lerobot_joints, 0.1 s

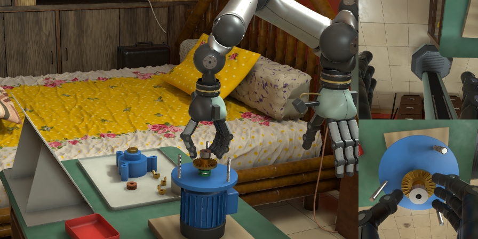R joints 122 15 -120 86 -72 31 -24, 581 -101 248, 0 -1 -100, -100 -2 0, 46, tips 0 -32 145, 23 28 146, 0 31 147, -23 28 146. L joints 147 38 -125 118 -74 39 -108, 448 214 338, 0 0 -100, 0 -100 0, 126, tips 0 76 145, 23 -74 147, 0 -74 147, -23 -74 147. Torso joints 688. Base. Camera 1162 1165 781, -36 -88 -31, -93 37 2
{"right_j1.pos": 121.7, "right_j2.pos": 15.3, "right_j3.pos": -120.2, "right_j4.pos": 86.1, "right_j5.pos": -71.8, "right_j6.pos": 31.2, "right_j7.pos": -23.7, "right_grip.pos": 36, "right_thumb_x.pos": 0.0, "right_thumb_y.pos": -32.0, "right_thumb_z.pos": 145.0, "right_index_x.pos": 23.0, "right_index_y.pos": 28.4, "right_index_z.pos": 146.4, "right_middle_x.pos": 0.0, "right_middle_y.pos": 31.5, "right_middle_z.pos": 147.0, "right_ring_x.pos": -23.0, "right_ring_y.pos": 28.1, "right_ring_z.pos": 146.2, "left_j1.pos": 146.5, "left_j2.pos": 38.3, "left_j3.pos": -125.0, "left_j4.pos": 118.1, "left_j5.pos": -74.0, "left_j6.pos": 38.9, "left_j7.pos": -108.2, "left_grip.pos": 100, "left_thumb_x.pos": 0.0, "left_thumb_y.pos": 75.7, "left_thumb_z.pos": 144.9, "left_index_x.pos": 23.0, "left_index_y.pos": -74.0, "left_index_z.pos": 146.6, "left_middle_x.pos": 0.0, "left_middle_y.pos": -74.0, "left_middle_z.pos": 146.6, "left_ring_x.pos": -23.0, "left_ring_y.pos": -74.0, "left_ring_z.pos": 146.6, "t1.pos": 688.1, "forward.pos": 0.0, "left.pos": 0.0, "turn_left.pos": 0.0}

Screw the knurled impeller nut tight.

{"right_j1.pos": 121.7, "right_j2.pos": 15.3, "right_j3.pos": -120.2, "right_j4.pos": 86.0, "right_j5.pos": -71.8, "right_j6.pos": 31.3, "right_j7.pos": -23.8, "right_grip.pos": 40, "right_thumb_x.pos": 0.0, "right_thumb_y.pos": -34.5, "right_thumb_z.pos": 144.9, "right_index_x.pos": 23.0, "right_index_y.pos": 32.7, "right_index_z.pos": 146.5, "right_middle_x.pos": 0.0, "right_middle_y.pos": 34.2, "right_middle_z.pos": 146.9, "right_ring_x.pos": -23.0, "right_ring_y.pos": 32.3, "right_ring_z.pos": 146.4, "left_j1.pos": 146.5, "left_j2.pos": 38.3, "left_j3.pos": -125.0, "left_j4.pos": 118.1, "left_j5.pos": -74.0, "left_j6.pos": 38.9, "left_j7.pos": -108.2, "left_grip.pos": 100, "left_thumb_x.pos": 0.0, "left_thumb_y.pos": 75.7, "left_thumb_z.pos": 144.9, "left_index_x.pos": 23.0, "left_index_y.pos": -74.0, "left_index_z.pos": 146.6, "left_middle_x.pos": 0.0, "left_middle_y.pos": -74.0, "left_middle_z.pos": 146.6, "left_ring_x.pos": -23.0, "left_ring_y.pos": -74.0, "left_ring_z.pos": 146.6, "t1.pos": 688.0, "forward.pos": 0.2, "left.pos": 0.1, "turn_left.pos": 0.0}
